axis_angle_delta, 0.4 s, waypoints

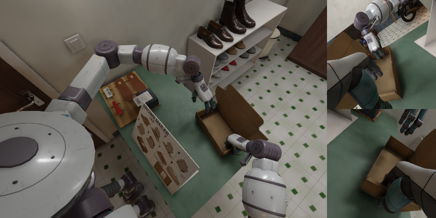R 712 -219 827, -5 -13 -99, 26 96 -14, 4, tips 22 47 152, 30 71 153, 6 73 152. L 731 67 945, 1 0 -100, -6 100 0, 79, tips 21 -8 154, 30 -108 155, 6 -107 155. Base. Camera 308 -216 1735, 26 44 -86, 79 -61 -7

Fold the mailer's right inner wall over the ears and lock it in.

right position: 0.7 -1.8 0.0; rotation: -0.02 -0.06 1.00 5.4; gripper: 0.0; thumb: 0.2 2.1 -0.8; index: -0.1 -1.4 -0.5; middle: 0.0 -0.3 -0.1
left position: -3.8 7.2 2.4; rotation: -0.01 0.01 1.00 15.6; gripper: 9.2; thumb: 0.0 0.7 -0.1; index: 0.0 -0.7 0.0; middle: 0.0 -0.7 -0.1
